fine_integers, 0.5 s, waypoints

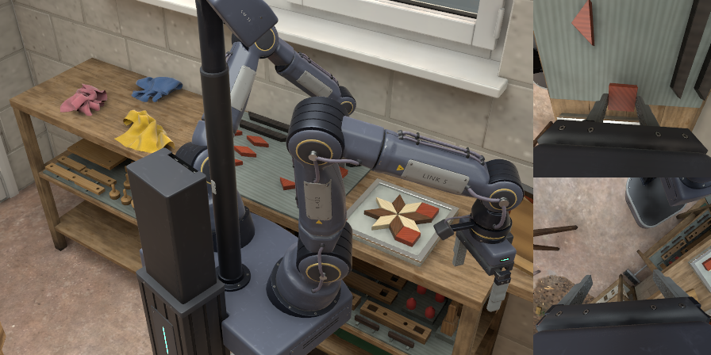R 180 -472 301, -1 0 -100, 44 90 0, 110. L 499 149 78, -1 0 -100, 98 19 -1, 49. Base. Camera -657 -836 1174, 53 60 -60, 73 -68 -3
17979,-47187,30147,-7097,-30540,8,11000,49862,14922,7766,-19977,-24146,95,4854,0,0,0

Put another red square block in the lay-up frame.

17994,-47260,30104,-7096,-30532,-17,11000,54994,2147,7249,-19852,-24309,80,4190,-2,-9,-5
